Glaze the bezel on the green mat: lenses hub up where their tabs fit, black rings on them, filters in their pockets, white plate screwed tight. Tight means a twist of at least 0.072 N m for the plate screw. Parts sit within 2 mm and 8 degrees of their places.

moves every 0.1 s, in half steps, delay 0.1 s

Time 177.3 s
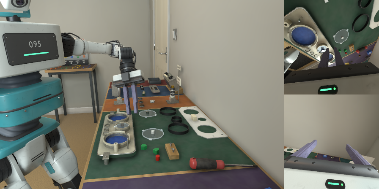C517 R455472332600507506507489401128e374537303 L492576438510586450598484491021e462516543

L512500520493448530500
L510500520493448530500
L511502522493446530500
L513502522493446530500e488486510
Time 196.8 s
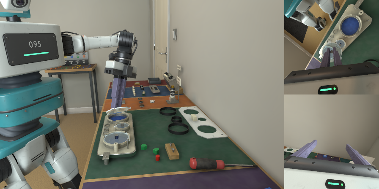C517 R455472332600507506507489401128e374537302 L475565429481594473554533578013e479503522

L494484520503444522500
L495484522503444524500
L497484526503444524500
L497484528505444524500
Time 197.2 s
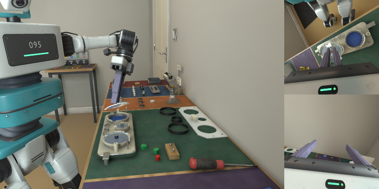C517 R455472332600507506507489401128e374537302 L474561434478591465509538592013e473503531

L499484528505444522500
L501484530507444522500
L499482532507446524500
L499482532507446524500
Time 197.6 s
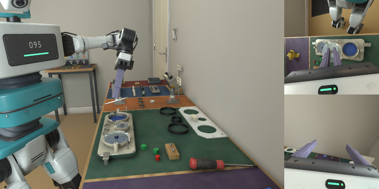C517 R455472332600507506507489401128e374537302 L473557441478589459464531588013e466503540

L499482534509444524500
L499484536511444524500e465492531
L499490536511446524500
L497500534511446522500
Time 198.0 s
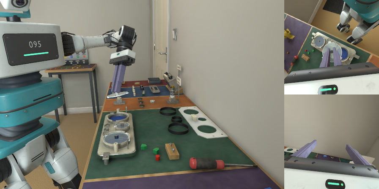C517 R455472332600507506507489401128e374537303 L473554449481588456426516565013e458503547

L497528534511448522500
L497556532510452520500
L498582520506470512500
L500594508502488504500
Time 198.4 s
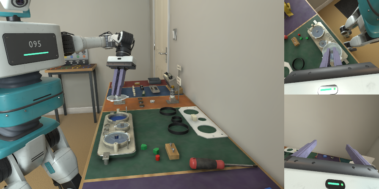C517 R455472332600507506507489401128e374537303 L472565455483588456407501537013e451505552

L500580502
L500556500
L500528500
L500508500
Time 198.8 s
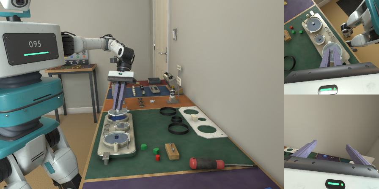C517 R455472332600507506507489401128e374537303 L472579455483588456407500536013e451508552

hold
hold
L498512498
L498522498502498502500
L498520498
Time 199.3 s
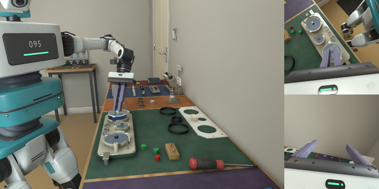C517 R455472332600507506506489401128e374537303 L472581455483588456407500536013e452508551

L500516500500500500500
L500512502
L500510500
L500506500
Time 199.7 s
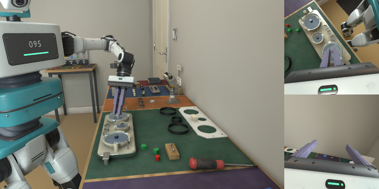C517 R455472332600507506506489401128e374537303 L472584455483588456407500536013e452509551

hold
hold
L500500500500500500510
L500500500500500500508
hold
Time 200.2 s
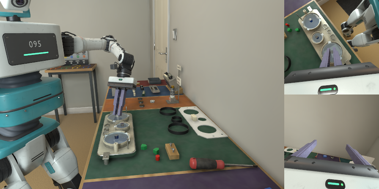C517 R455472332600507506506489401128e374537303 L472584455483588456407500536014e453509551

hold
hold
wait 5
Le496510500
hold
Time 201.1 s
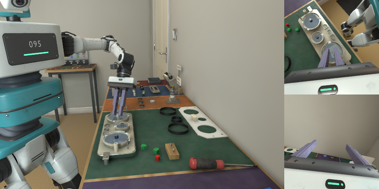C517 R455472332600507506506489401128e374537302 L472584455483588456407500536021e452509551

Re500500500 Le496514502
hold
Le496514500
Le496516500
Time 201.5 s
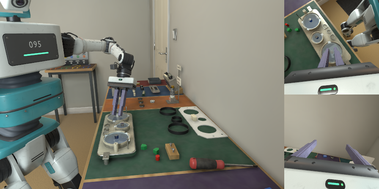C517 R455472332600507506506489401128e374537302 L472584455483588456407500536021e452512551

Le496520498
hold
Le496516500
Le494522500
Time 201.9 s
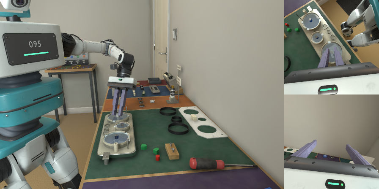C517 R455472332600507506507489401128e374537303 L472584455483588456407500536021e451516552

hold
Le494520500
Le494528498
Le494530496
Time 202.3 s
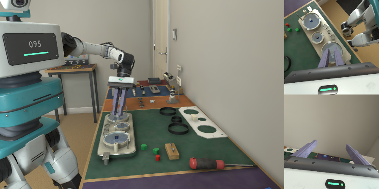C517 R455472332600507506507489401128e374537303 L472584455483588456407500536021e449521551

Le492532496
Le492534494
Le490540494
Le488548490
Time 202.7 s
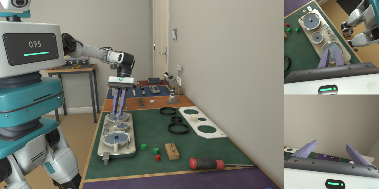C517 R455472332600507506507489401128e374537303 L472584455483588456407500536021e447528550

Le486554486
Le486560480
Le483566474
Le483568468
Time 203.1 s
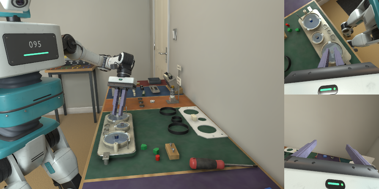C517 R455472332600507506507489401128e374537303 L472584455483588456407500536021e444541546

L500498500e485564464
L502486500e495538474
L506472504e510506490
L526472515500490500500
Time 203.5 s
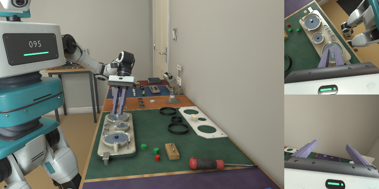C517 R455472332600507506507489401128e374537303 L472581455483588456407500536021e443550541

L551482529500476500500
L563492537498460500500
L567498540498446500500
L569502540498440500500
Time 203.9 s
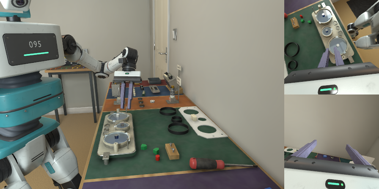C517 R455472332600507506507489401128e374537303 L485579463496588452400500507021e439547545

L571504540498438500500e470522497
L569506540500438498500e474532489
L569506540500438498500
L569504540498440498500
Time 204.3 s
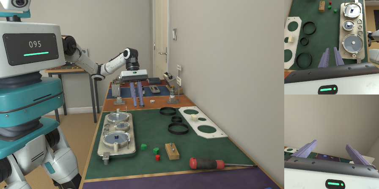C517 R455472332600507506507489401128e374537303 L500580472519587455408500461021e433552544

L569504540500440498500
L565502536500444498500e503532470
L559502533500450498500e508578418
L557504535500450498500e515600378
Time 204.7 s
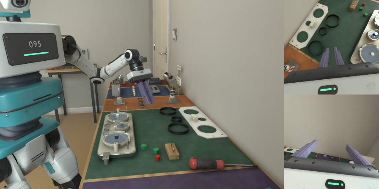C517 R455472332600507506506489401128e374537303 L515580481537586466432500426021e434561535

L563504537500446498500e525586359
L563504537500450498500e531554377
L553504531502466500500e528520429
L537504523502482500500
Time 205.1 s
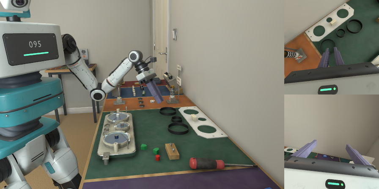C517 R455472332600507506506489401128e374537303 L528581488547586480461499408021e440573512

L518500512
hold
hold
hold
L504506498500500500540e498504490
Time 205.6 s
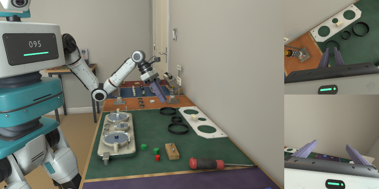C517 R455472332600507506506489401128e374537303 L530581490548586482464500407021e441572511

L506512498500500500540e500508482
L508516498500500500540e497510478
L510516496500500498540e497508478
L512518496500500498540e497508478
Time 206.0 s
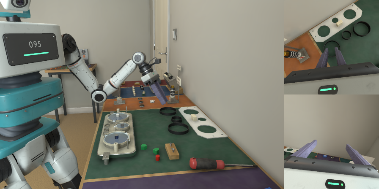C517 R455472332600507506507489401128e374537303 L531584489548586481464500407050e441574507

L512522496500500500540e497508478
L512522496500500500540e499506478
L510520494e499506478
L508516496e499504478
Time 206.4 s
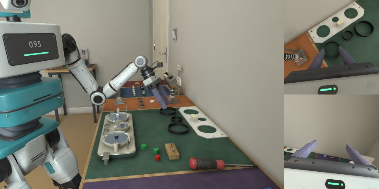C517 R455472332600507506506489401128e374537302 L534589488548586481464500407084e441576502

L508514498e500504480
L506510498e502504480
L504508498e502502482
L504506500e500500488
